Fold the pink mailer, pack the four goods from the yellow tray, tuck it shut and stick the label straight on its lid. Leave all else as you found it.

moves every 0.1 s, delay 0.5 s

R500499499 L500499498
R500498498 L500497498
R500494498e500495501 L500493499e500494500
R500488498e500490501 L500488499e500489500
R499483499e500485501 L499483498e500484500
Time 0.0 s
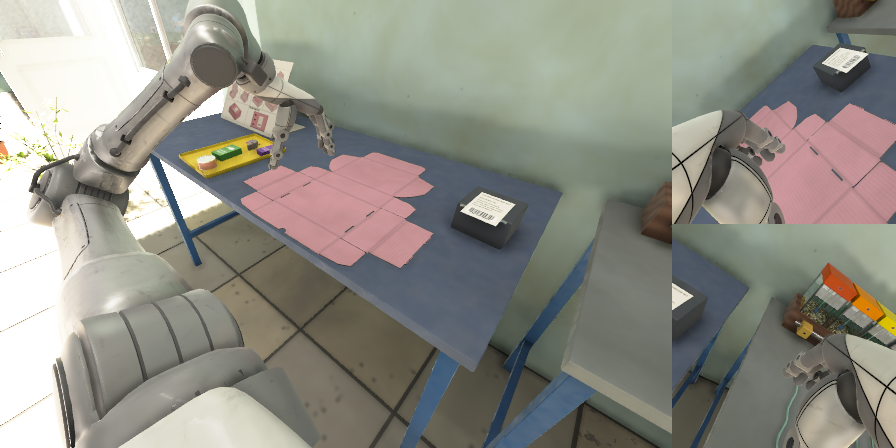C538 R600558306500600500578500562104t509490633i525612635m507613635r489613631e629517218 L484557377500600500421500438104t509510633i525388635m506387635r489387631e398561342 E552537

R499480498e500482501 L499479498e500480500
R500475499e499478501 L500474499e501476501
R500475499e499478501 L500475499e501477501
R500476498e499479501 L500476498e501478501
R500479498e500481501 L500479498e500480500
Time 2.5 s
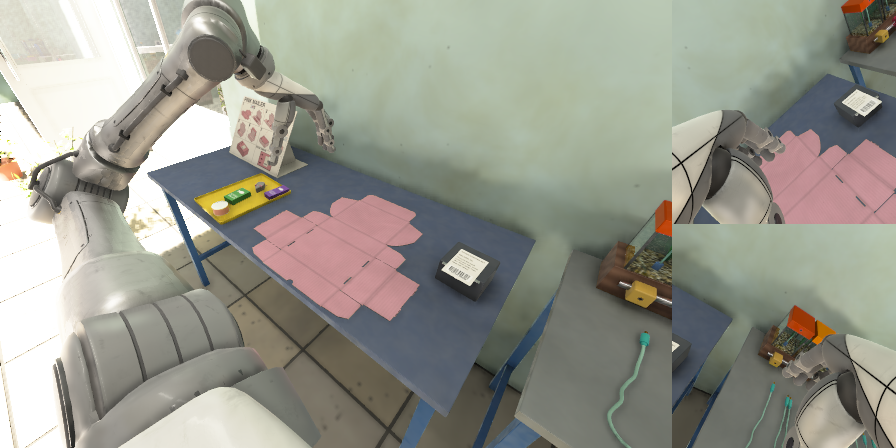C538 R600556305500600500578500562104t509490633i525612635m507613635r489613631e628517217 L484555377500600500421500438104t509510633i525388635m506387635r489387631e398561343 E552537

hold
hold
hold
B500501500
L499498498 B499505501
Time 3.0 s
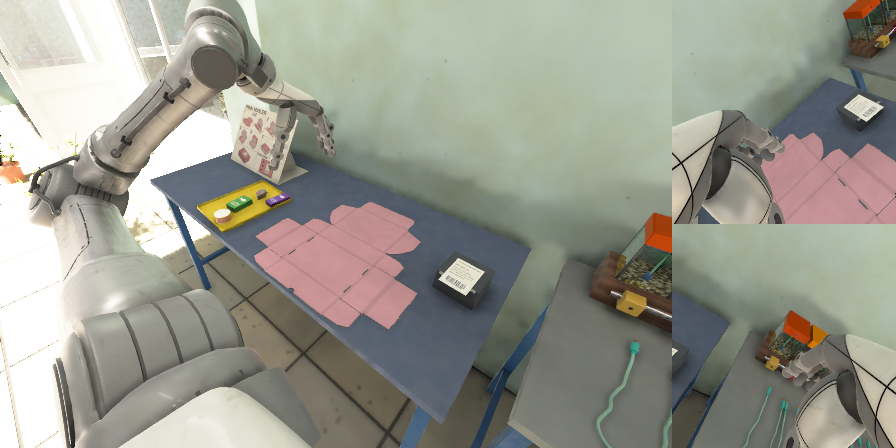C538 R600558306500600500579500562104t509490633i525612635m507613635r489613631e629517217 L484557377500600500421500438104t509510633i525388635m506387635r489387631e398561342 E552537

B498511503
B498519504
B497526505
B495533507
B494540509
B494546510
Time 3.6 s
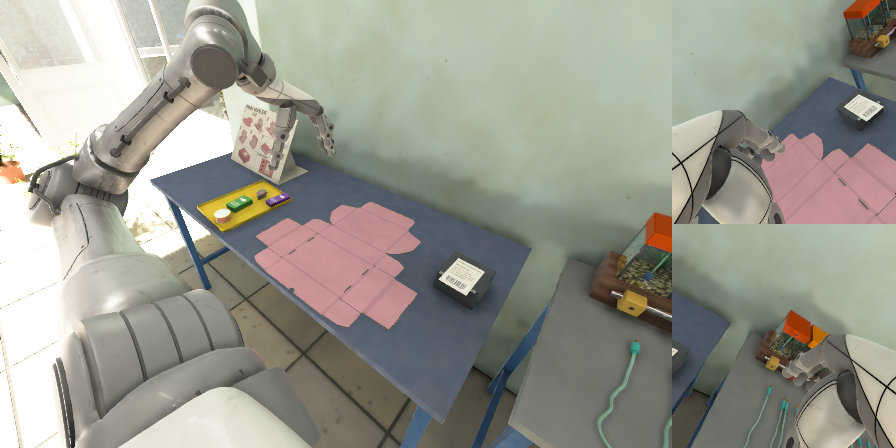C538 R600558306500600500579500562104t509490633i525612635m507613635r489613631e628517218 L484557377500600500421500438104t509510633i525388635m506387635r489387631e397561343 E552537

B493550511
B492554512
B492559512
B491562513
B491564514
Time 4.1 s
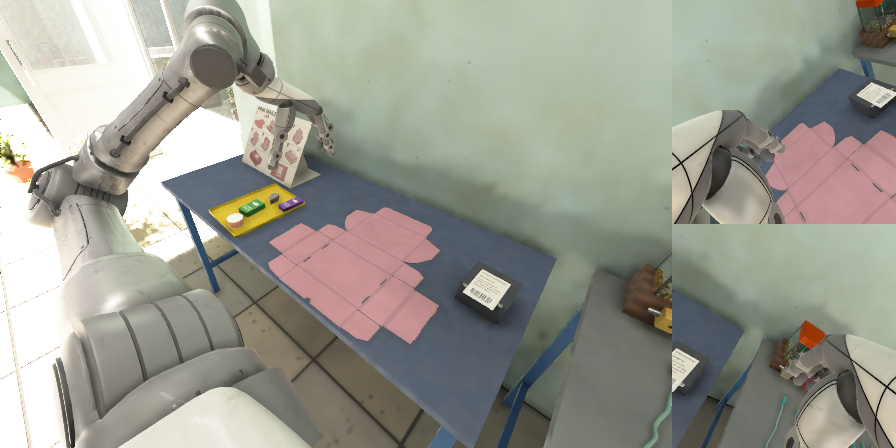C538 R600558306500600500578500562104t509490633i525612635m507613635r489613631e628517218 L484557377500600500421500438104t509510633i525388635m506387635r489387631e397561342 E552537

B491565515
B491566514
B490565514
B490564514
B491562514
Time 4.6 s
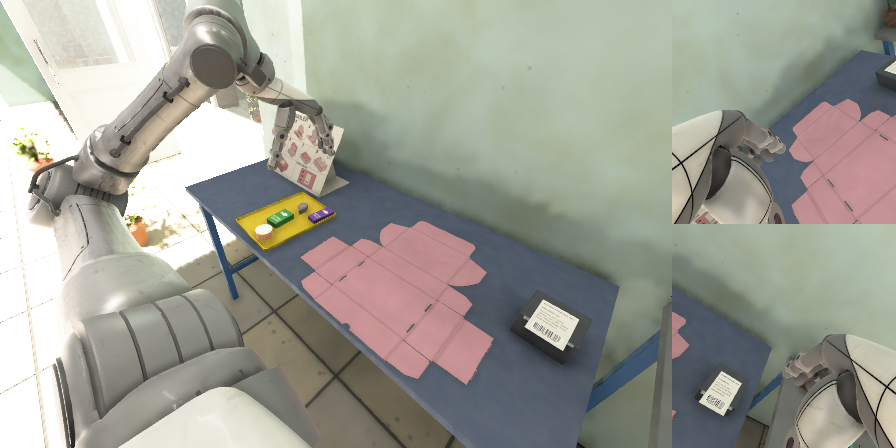C538 R600558306500600500578500562104t509490633i525612635m507613635r489613631e628517218 L484557377500600500421500438104t509510633i525388635m506387635r489387631e397561342 E552537

B492560513
B492555512
R501499498 B493551511
B494546510
B495540508
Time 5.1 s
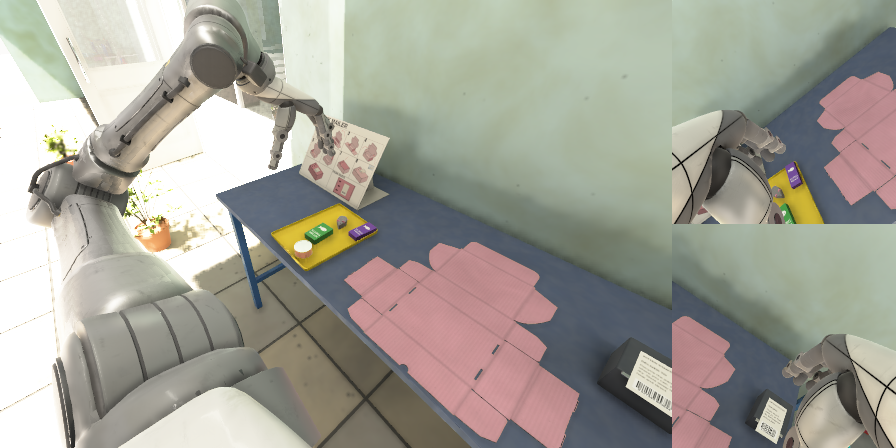C538 R600558305500600500578500562104t509490633i525612635m507613635r489613631e629517217 L484557376500600500421500438104t509510633i525388635m506387635r489387631e398561342 E552537

B495534507
B496528506
B497520505
B498513503
hold
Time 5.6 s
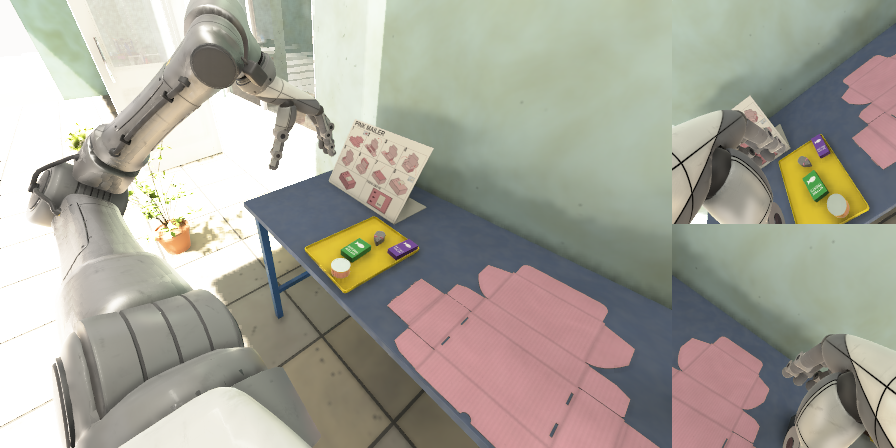C538 R601558305500600500579500562104t509490633i525612635m507613635r489613631e629517216 L485557376500600500421500438104t509510633i525388635m506387635r489387631e398561342 E552537

hold
hold
hold
hold
hold
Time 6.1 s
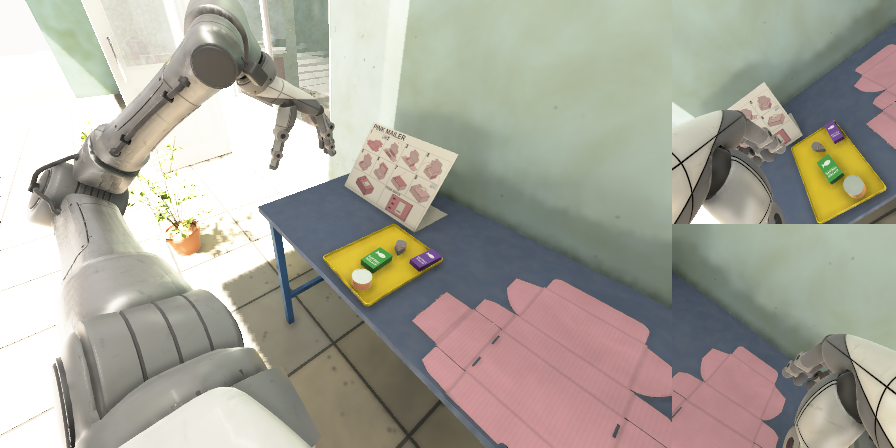C538 R601558305500600500579500562104t509490633i525612635m507613635r489613631e630517216 L485557376500600500421500438104t509510633i525388635m506387635r489387631e399561341 E552537

hold
hold
hold
E494501
E472506
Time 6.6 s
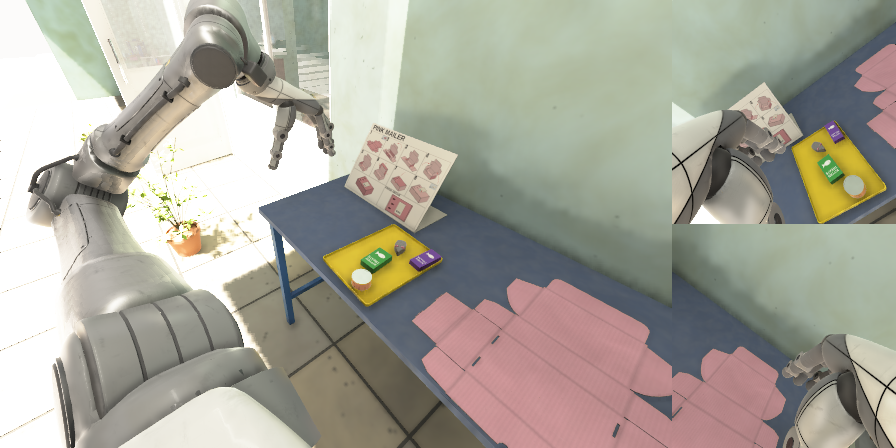C538 R600558306500600500578500562104t509490633i525612635m507613635r489613631e628517218 L484557377500600500421500438104t509510633i525388635m506387635r489387631e398561342 E552537

E440513
E406520
E379526
L500499498 E366528
E368528
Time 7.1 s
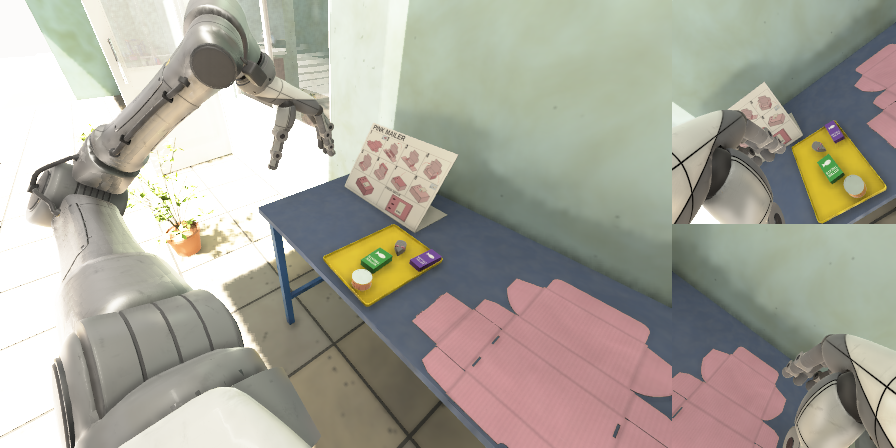C538 R600558306500600500578500562104t509490633i525612635m507613635r489613631e629517218 L484557376500600500422500438104t509510633i525388635m506387635r489387631e397561342 E552537

E387524
E419517
hold
hold
hold
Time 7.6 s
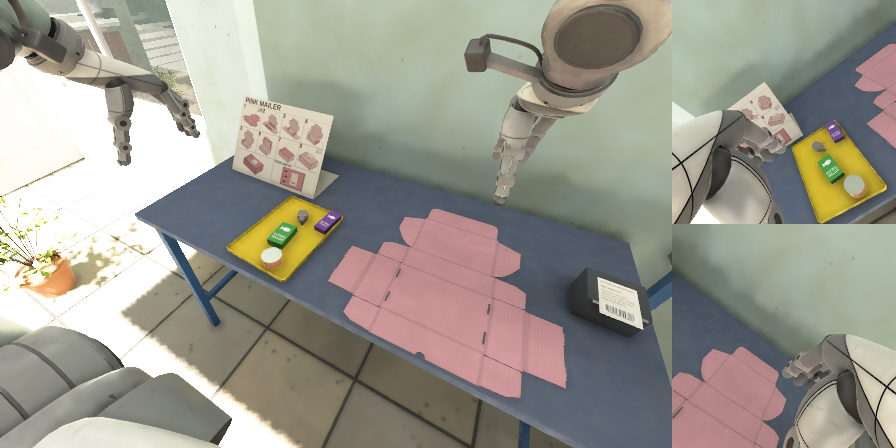C544 R553556343500600500541500591104t509490633i525612635m507613635r489613631e619515278 L417555353500600500459500409104t509510633i525388635m506387635r489387631e356559283 E525543

hold
hold
hold
hold
hold
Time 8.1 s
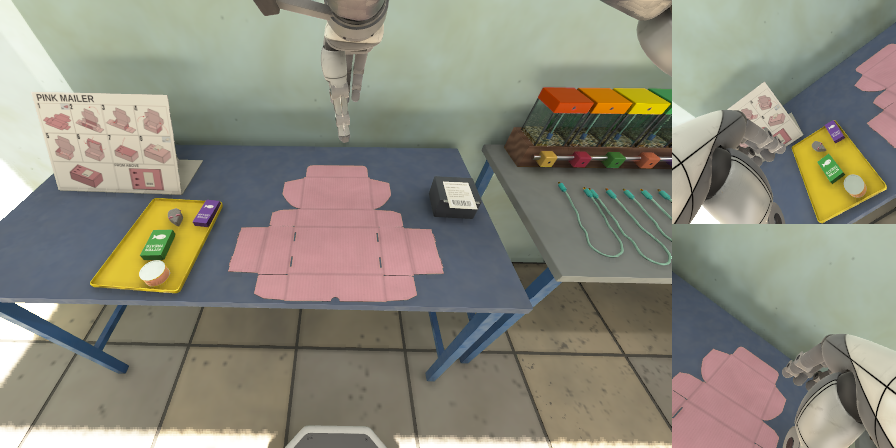C549 R501554356500600500500500600104t509490633i525612635m507613635r489613631e588513323 L373553309500600500500500400104t509510633i525388635m506387635r489387631e346557220 E500548

R500501497499500501500
R497504494496499503500
R494507490493499504500
R492510486490499506500e499510504
R488511481487499509500e500512504
R486512477484499511500e501516505
R483511473481499513500e501520506
R481509470477500515500e502523506
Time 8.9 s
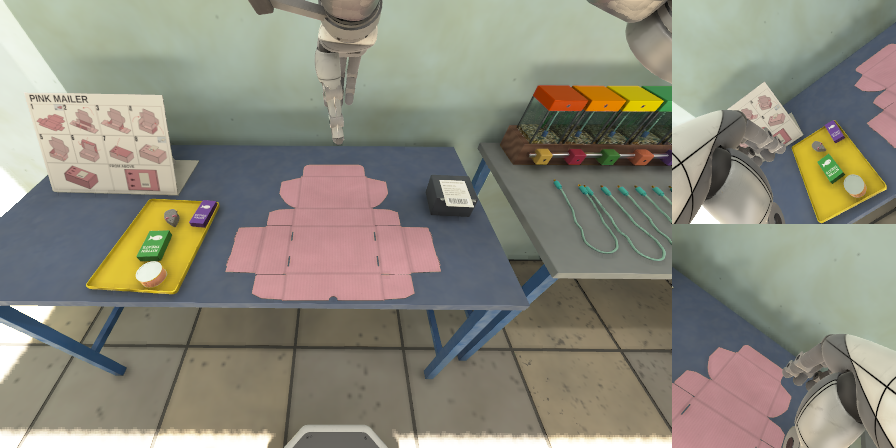C549 R499555354498600496499504600104t509490633i525612635m507613635r489613631e587514324 L373553308500600500500500400104t509510633i525388635m506387635r489387631e346557219 E500548

R480505468474500516500e501529507
R479499466471501518500e502530506
R478491466468503520500e503532505
R478483469464505522500e501538505
R480474475461506523500e501542504
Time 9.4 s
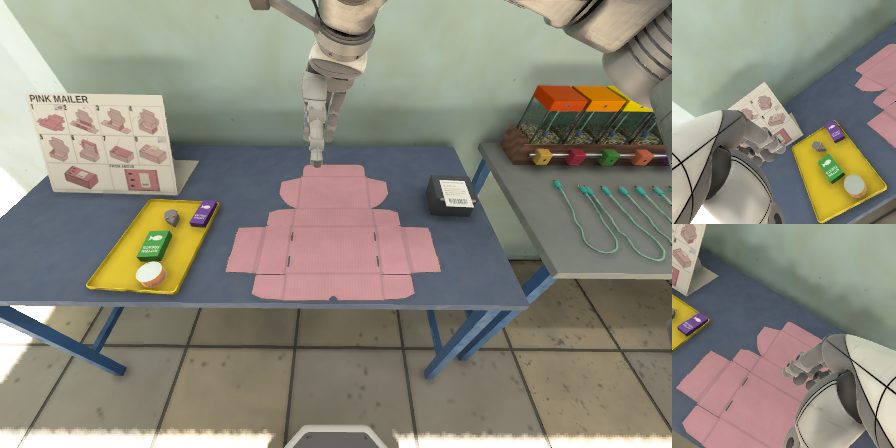C549 R490561342480593468494531595104t509490633i525612635m507613635r489613631e588521326 L373553308500600500500500400104t509510633i525388635m506387635r489387631e346557219 E500548

R484465484458508523500e504543502
R488458495454510523500e503545500
R494453509451511523500e503546498
R502452527448512523500e504550495
R511456546446513522500e504552492
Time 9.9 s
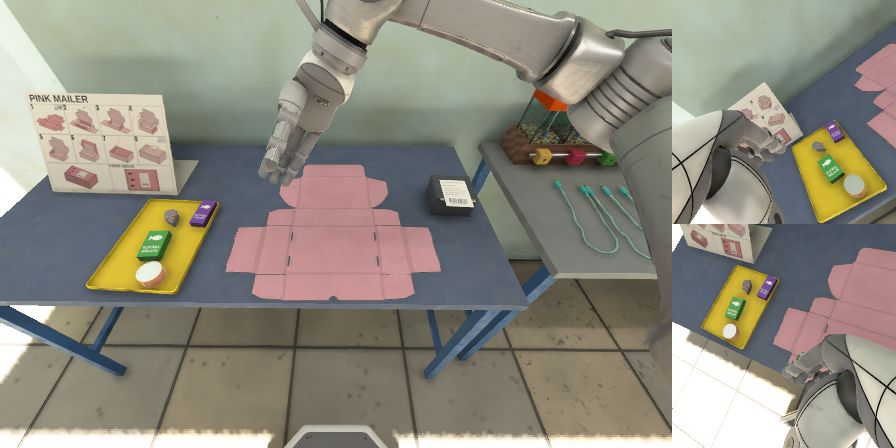C549 R477555323452549428479574564104t509490633i525612635m507613635r489613631e589536329 L373553308500600500500500400104t509510633i525388635m506387635r489387631e346557219 E500548

R520465563443513522500e503554489
R529478579440513521500e503554486
R538498590438512520500e503554483
R545519597438511520500e502553480
R547537594440510519500e502548479
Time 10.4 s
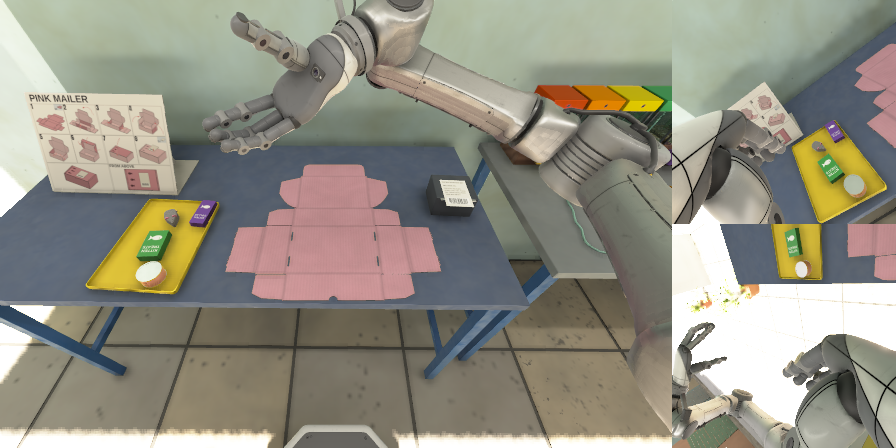C549 R472528329435461435451587496104t509490633i525612635m507613635r489613631e591558328 L372553308500600500500500400104t509510633i525388635m506387635r489387631e346557219 E500548

R540547581445509517500e502539481
R525547561452508512500e503526485
R505542538460506504500e504513491
R488540518466503496500e506503495
R481547507467499489500e508499497
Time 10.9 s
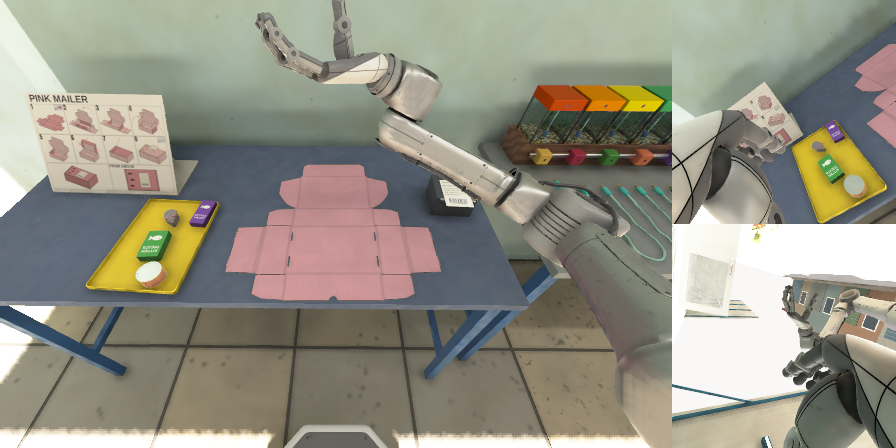C549 R490524377454415525422526443104t509490633i525612635m507613635r489613631e593584321 L372553308500600500500500400104t509510633i525388635m506387635r489387631e346557218 E500548

R488556505463496485500e510499496
R505562509459495485500e511500495
R523561511458496488500e512500494
R536558510458499490500e512500493
R539553503459500492500e511500493
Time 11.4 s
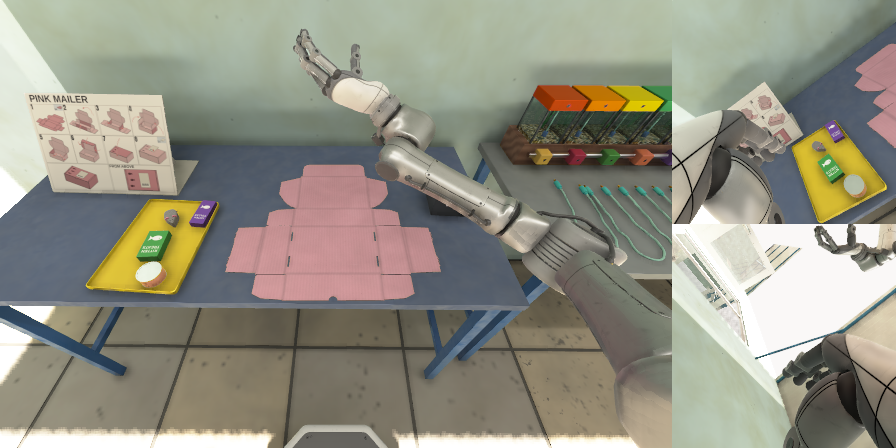C549 R495549404466454582416477452104t509490633i525612635m507613635r489613631e596595314 L372553308500600500500500400104t509510633i525388635m506387635r489387631e346557218 E500548

R539547494461500493500e510500494
R538542486463499494500e509501494
R536535480465498495500e508501495
R534529476467498495500e507500495
R532523473470498496500e507500495
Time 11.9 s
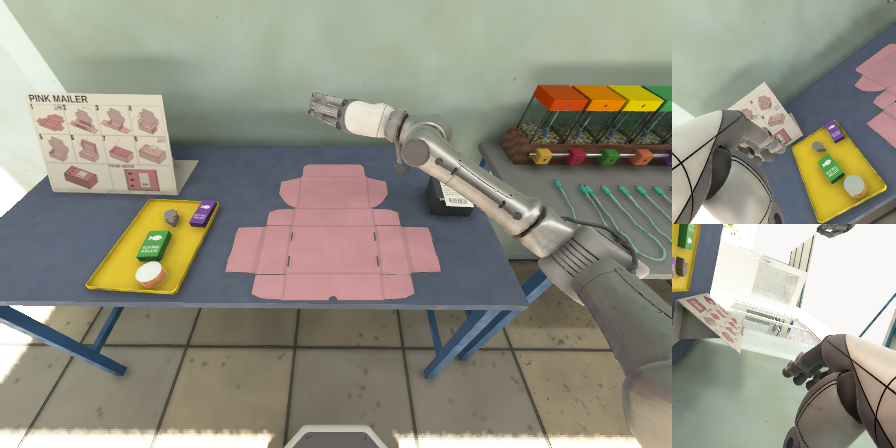C549 R503584410458528587412465468104t509490633i525612635m507613635r489613631e602596311 L372553308500600500500500400104t509510633i525388635m506387635r489387631e346557218 E500548

R530517472473497496500e506499496
R527514473476497497500e505500497
R524510474479497497500e504500497
R522506476482497497500e504499498
R519503479485497498500e503499499
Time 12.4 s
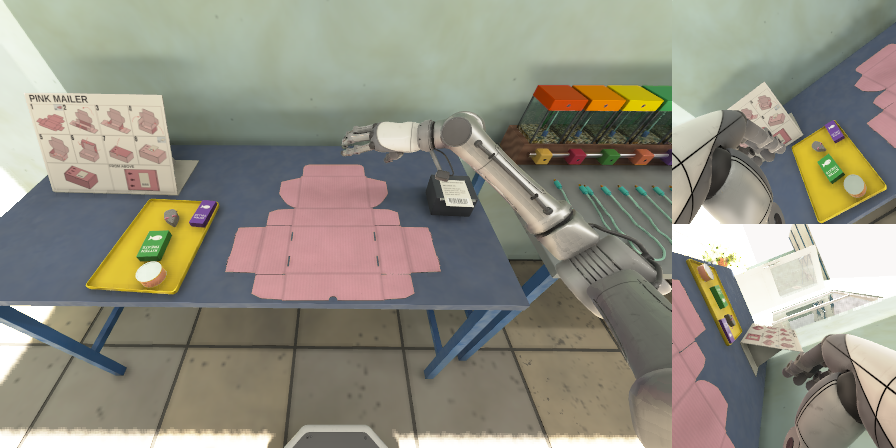C549 R522607399461577551409461491104t509490633i525612635m507613635r489613631e608597307 L372553308500600500500500400104t509510633i525388635m506387635r489387631e346557218 E500548

R516503482488497498500e502499499
R513502486490498498500e500499500
R509501490493498499500e500499500
R506500493496499499500e499500501
hold
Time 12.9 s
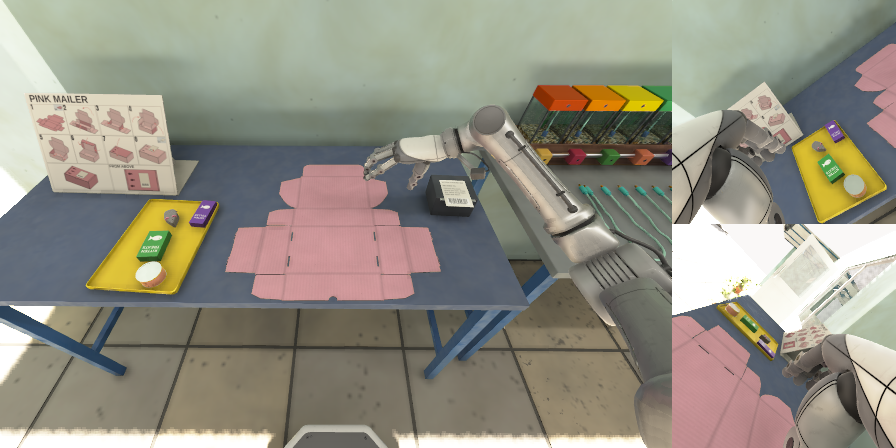C549 R535613384464592515407464501104t509490633i525612635m507613635r489613631e612597303 L372553308500600500500500400104t509510633i525388635m506387635r489387631e346557218 E500548

R501499498499500500500
R501499499
hold
hold
hold
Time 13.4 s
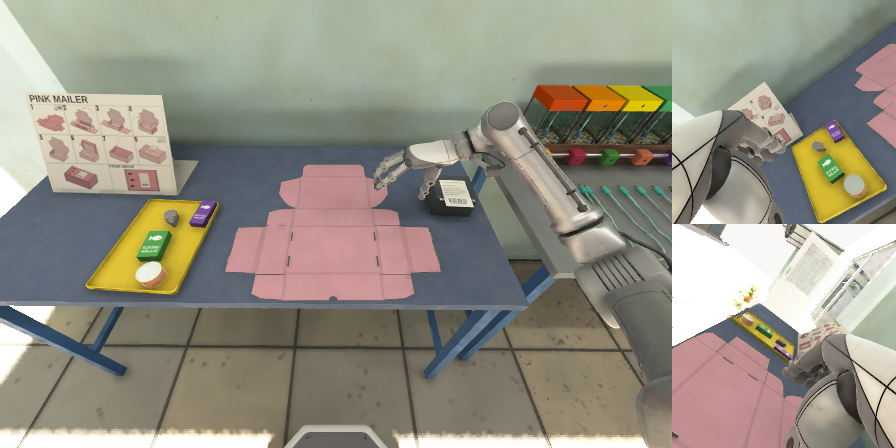C549 R540614378466594501406466503104t509490633i525612635m506613635r489613631e613597302 L372553308500600500500500400104t509510633i525388635m506387635r489387631e346557218 E500548

hold
R501499498
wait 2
L502499500
R502501500t501503501i500496501m500496500r500496500 L506503504501502500500t501496501i500504501m500504500r500504500
R502504502t501507501i500493501m500493500r500493500 L511509509501505499500t501493501i500507501m500507500r500507500
R502508504t502510501i500490500m500490500r500490500 L519517518502509498500t502490500i500510500m500510500r500510500
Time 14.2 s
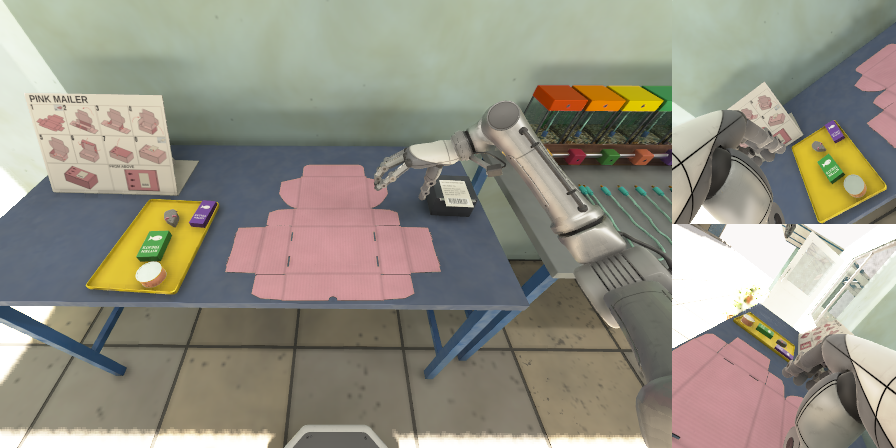C549 R540614378466594501406466503104t509490633i525612635m506613635r489613631e613597302 L372553308500600500500500400104t509510633i525388635m506387635r489387631e346557218 E500548

R503511506t502511500i500490499m500489500r500489500 L525524525502513498500t502490500i500510500m500511500r500511500
R504513508t502509499i500491499m500489500r500489500 L529529529503515497500t502490500i500510500m500511500r500511500
R505514508t501509500i500491500m500489500r500489500 L531531531504516497500t502490500i500510500m500511500r500511500
R504514508t501509500i500490500m500489500r500489500 L531531531504516497500t502490500i500510500m500511500r500511500
R504514507t502510500i500494500m500495500r500495500 L531530530504516497500t502491500i500509500m500505500r500505500
R504514508t501503500i500495500m500495500r500495500 L531530530504516496500t501497500i500503500m500505500r500505500
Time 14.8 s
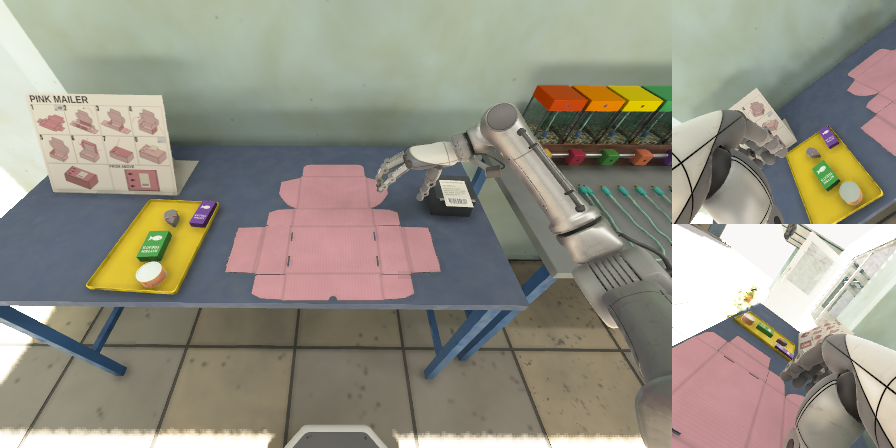C549 R541616379466594501406466503092t510497634i525604636m506606635r489606631e612598303 L376557313502600501493501400092t510503634i525395636m506394635r489394631e346557220 E500548

R504514508501500500500t501503500i500496500m500496500r500497500 L531530530504516496500t501497500i500503500m500504500r500504500
R504512507t500502500i500498500m500499500r500497500 L528528527504514497500t500493499i500504499e503467527
R503511506t501514499i500492500m500497500 L524525524504512497500t500501500i500501500m500501500r500501500e503475526
R503511506t500501500i500499500m500499500 L522524523504512497500t500498500i500502500m500501500e501515533
R504512507t500505500i500496500m500497500e493499504 L525526526505514497500t500502500i500499500e501552541
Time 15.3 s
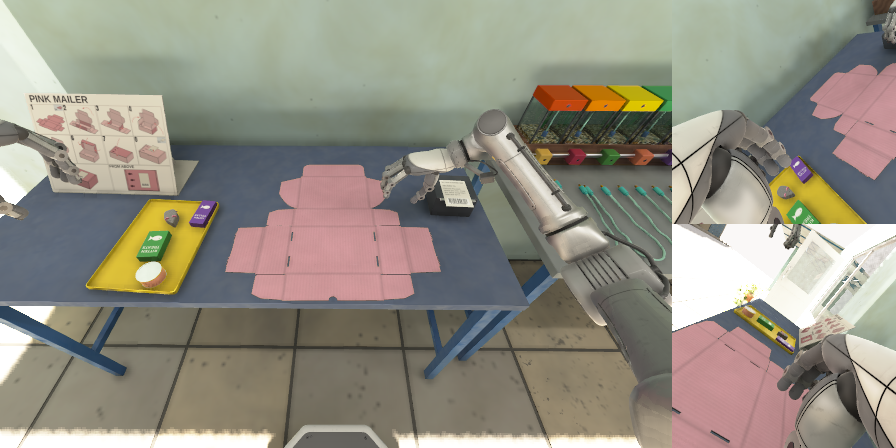C549 R542624384466594500406466503062t512512634i525590635m506590635r489590631e609599304 L392573329507600504465506406060t512487634i525411636m506411635r489410631e345553227 E500548

R503513508t499495500i500503500m501500500 L529530529504516496500
R503515508m500501500 L530531530504516496500
R504515507m500501500 L530530530504516497500
R504516505 L530530528504516498500
R503518502 L530530527504516497500
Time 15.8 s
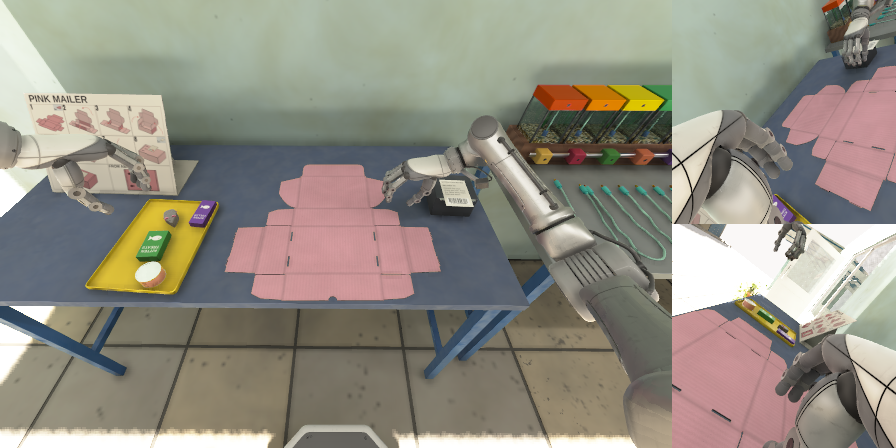C549 R544631388466594501406466503047t514521634i525583635m506586635r489587631e605600306 L406588344513599506443512419054t513484634i525414636m506414635r489414631e346544241 E500548

R501521500 L529530528503515497500
R501520499 L528530528503515497500
R501514499 L527530528504515497500
R500508499 L527530528504515498500
L527530528504516498500
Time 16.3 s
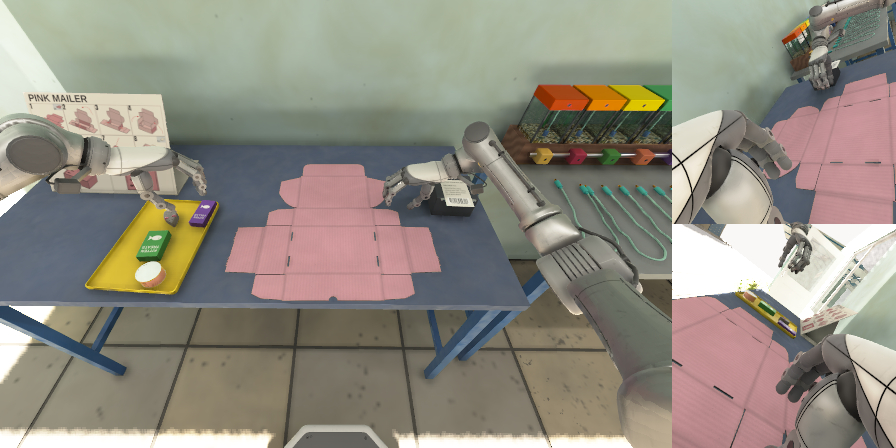C549 R546639392466594501406466503053t513516634i525586635m507586635r489587631e601599309 L421605360521598507423521440053t513484634i525414635m506415635r489413631e353572265 E500548

L526530528504516498500
L525530528504515497500
L524529525503514498500
L519529520503511499500
L513527513502507499500
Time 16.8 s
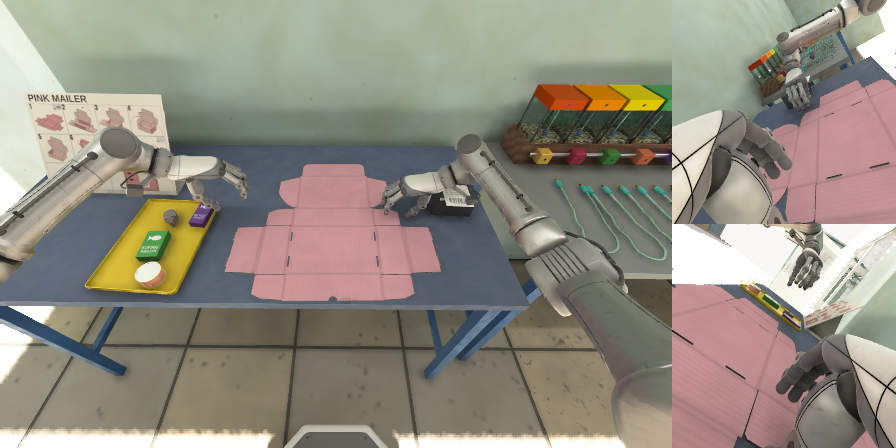C549 R546648392466594501406466503053t513516634i525586635m507586635r489587631e598601309 L436622376528596505410528466053t513484634i525414635m506415635r489413631e369589285 E500548

L506525506501504500500
L502521501
L500514499
L500508499
hold
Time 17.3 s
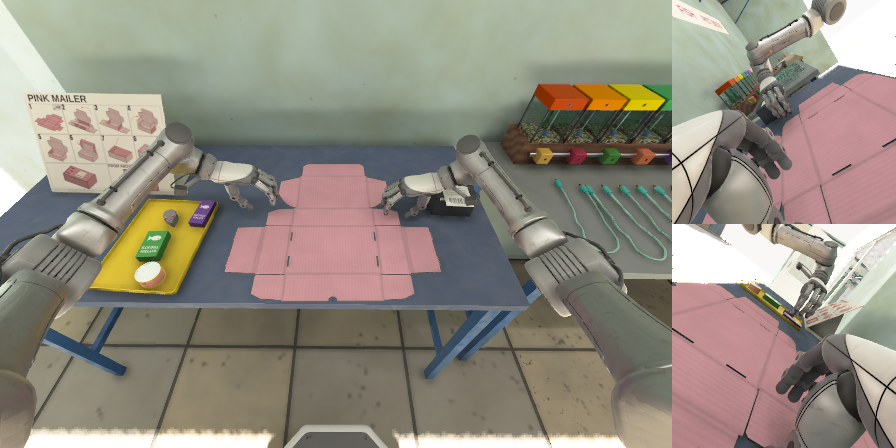C549 R545649392466594501406466503053t513516634i525586635m507586635r489587631e598601308 L449638389534594502406534493053t513484634i525414635m506415635r489413631e391595305 E500548

hold
L499498498
hold
hold
hold
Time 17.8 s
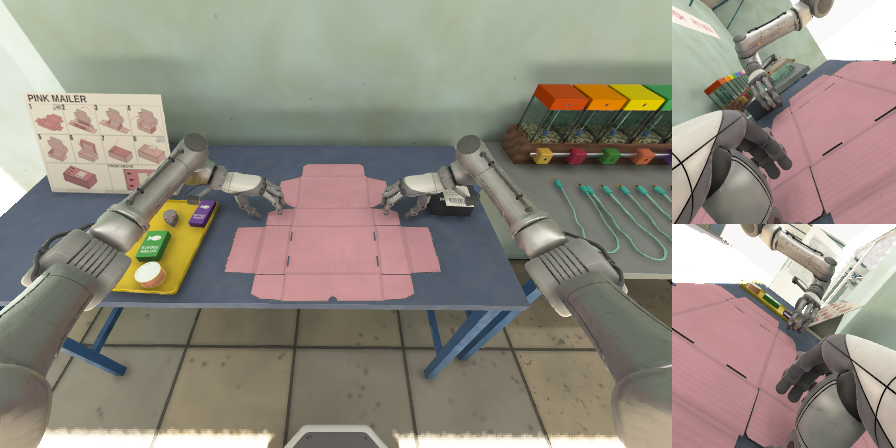C549 R546648392466594501406466503053t513516634i525586635m507586635r489587631e598602308 L451648392534594501406534496053t513484634i525414635m506415635r489413631e399597308 E500548

hold
L501498498
hold
R499498498 L500498498
hold
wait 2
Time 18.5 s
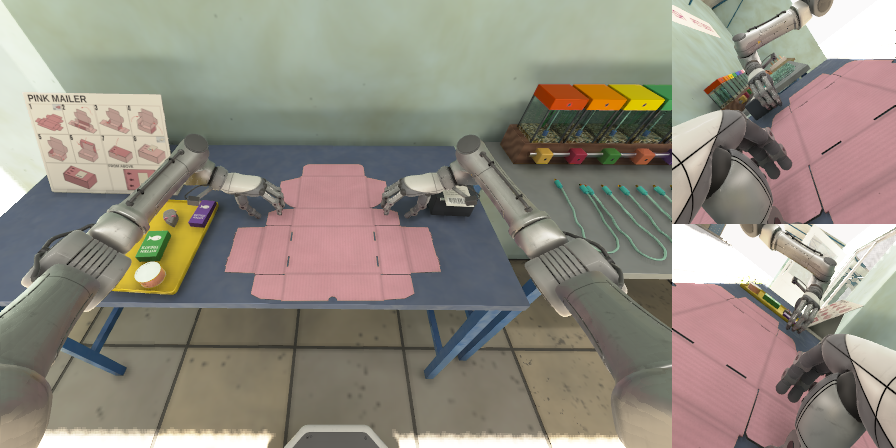C549 R545648392466594501406466503053t513516634i525586635m507586635r489587631e598601308 L450648391534594501406534496053t513484634i525414635m506415635r489413631e398597308 E500548

R501501499 L500501498
R501503499 L501503498
R500504498 L501504499
R500504498 L500504499
R500504499 L500504499
R500504499 L500504498
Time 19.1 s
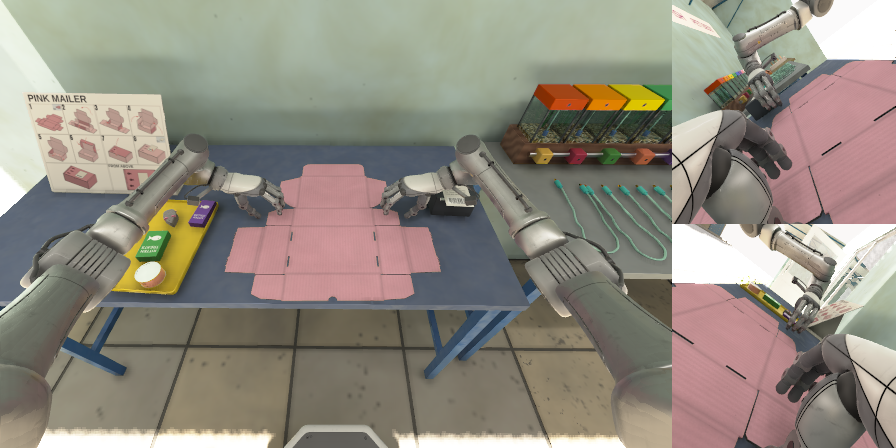C549 R545648392466594501406466503053t513516634i525586635m507586635r489587631e598602308 L450648391534594501406534496053t513484634i525414635m506415635r489413631e398597308 E500548

R500504499 L500503498
R500499498 L500498499
Lt500500501
hold
hold
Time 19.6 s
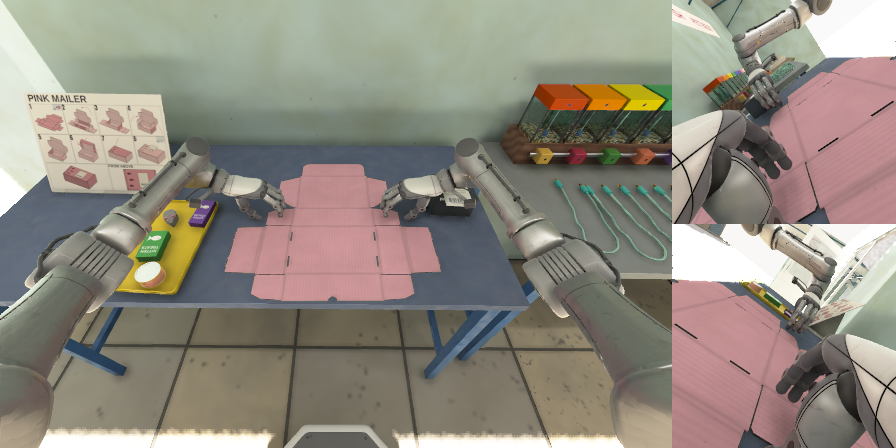C549 R545651392466594501406466503053t513516634i525586635m507586635r489587631e597602309 L450651391534594501406534496053t513484634i525414635m506415635r489413631e399598308 E500548

Rt500499501 L500499498
hold
L500499498
R502500496t500498500 L498500496t500501500
R503500493 L497500493
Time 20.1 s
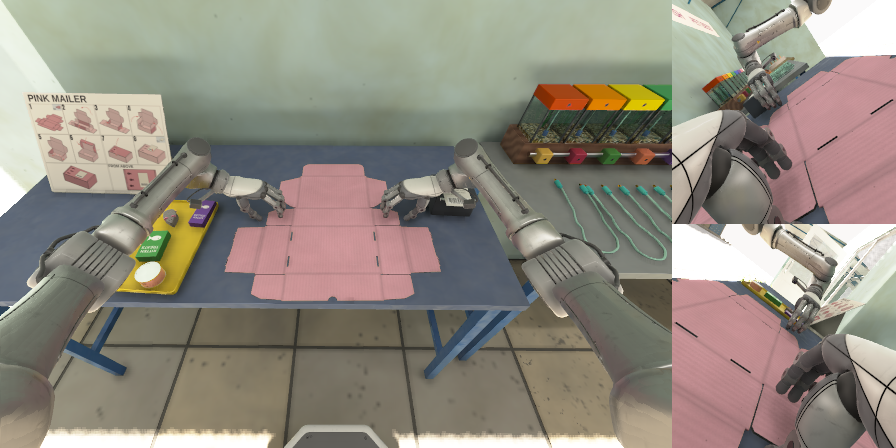C549 R545651392466594501406466503053t513517634i525586635m507586635r489587631e597602309 L451651391534594501406534496053t513484634i525414635m506415635r489413631e399598308 E500548

R503500488 L497500489
R503500485 L498501485t500502499
R501501483 L499501483
R500501482t500498500 L500500483t500503500
R499501482 L502500483500500499500
R499500483 L502500483
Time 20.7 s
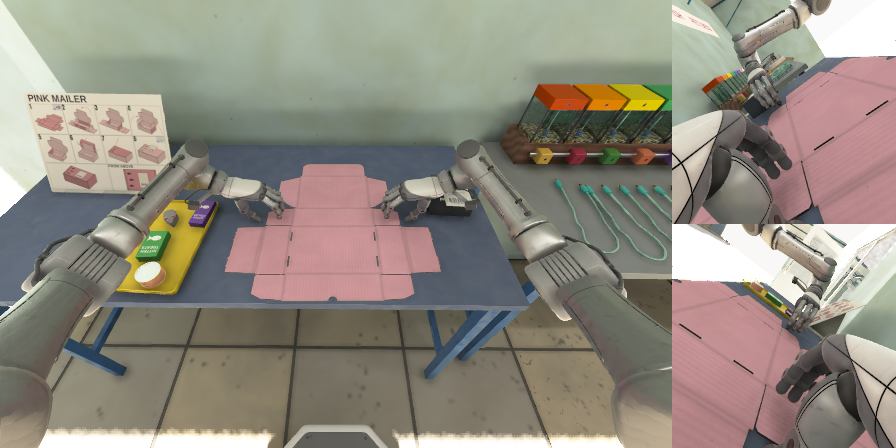C549 R546651391466594501406466503053t513517634i525586635m507586635r489587631e598603307 L450651390534594501406534496052t513483634i525414635m506415635r489413631e398598307 E500548

R499500485t500497500 L501501485
R499501488 L501501488
R500501492 L501501492
hold
Rt500499500
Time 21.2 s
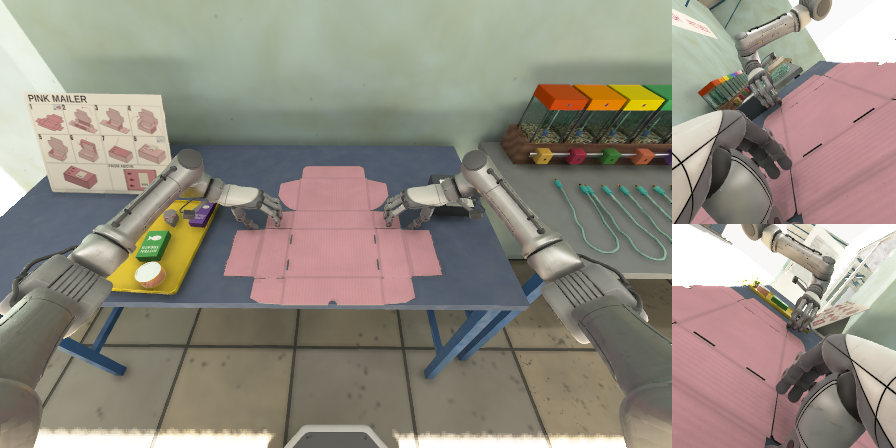C549 R547651383466594502406466502053t513516634i525586635m507586635r489587631e604608300 L449651382534594502406534496053t513484634i525414635m506415635r489413631e392602300 E500548

hold
R499501499
R498500502 L502500502
R497500506 L503500506
R496499511 L504500511
R496498514 L504499513
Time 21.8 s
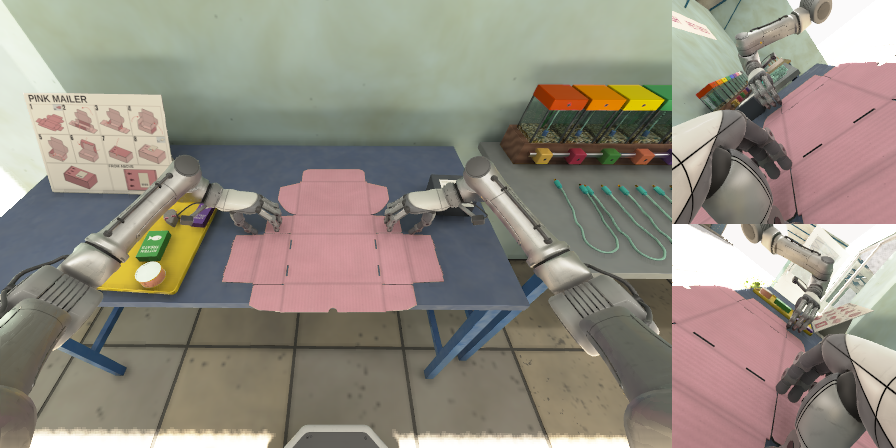C549 R547651379466594502406466502054t513516634i525586635m507586635r489587631e607610296 L450651378534594502406534496053t513484634i525414635m506415635r489413631e388604296 E500548

R496498515 L505498514
R495498513 L505498513
R492499508t500501500 L508499508t500499500
R489500502 L511500504
R488500499 L512501500
R489500499 L512500499
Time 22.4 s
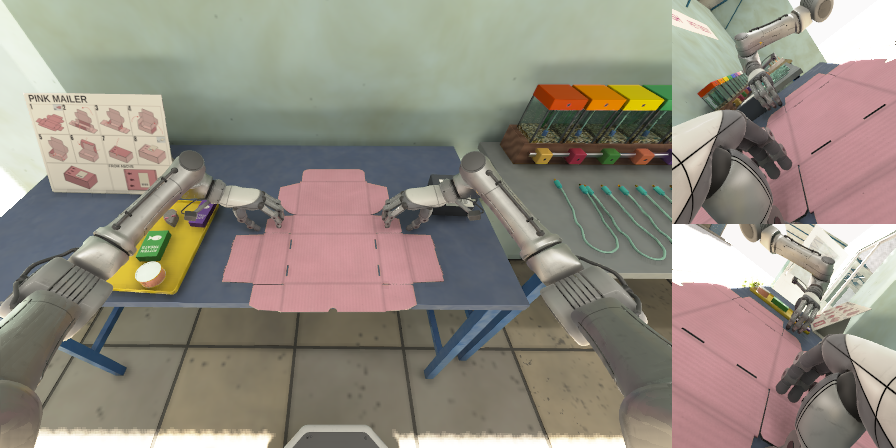C549 R545651383466594501406466503054t513515634i525586635m507586635r489587631e603608301 L451651382534594501406534496054t513484634i525414635m506415635r489413631e392603300 E500548

R492498499 L510499499
R493495499 L508497499
R495490500t501506500 L506492499t501494500
R495485500t501509500 L505486499t501492500
R494482498500499499500t502511500 L506481499501500500500t502489500e497492504
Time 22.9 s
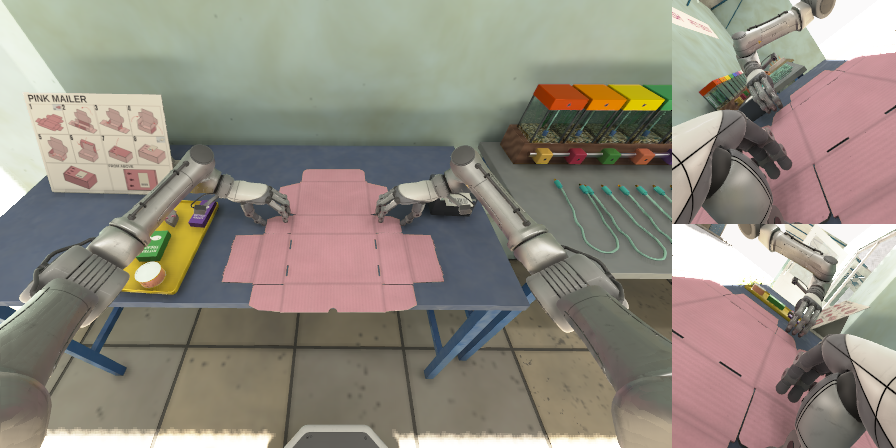C549 R541651387466594501406466503054t513515634i525586635m507586635r489587631e599607304 L455651387534594501406534496054t513484634i525414635m506415635r489413631e397602304 E500548

R492480497500499498500t502513500 L508480498501500502500t502487500
R489481498500500497500t502515500 L511481498500500503500t502485500
R487483499500500497500t503516500 L513482499500500503500t503484499
R487486499500500497500t503516499 L514485499500500503500t503483499
R490490499500500496500t503517499 L512489499500501504500t503483499
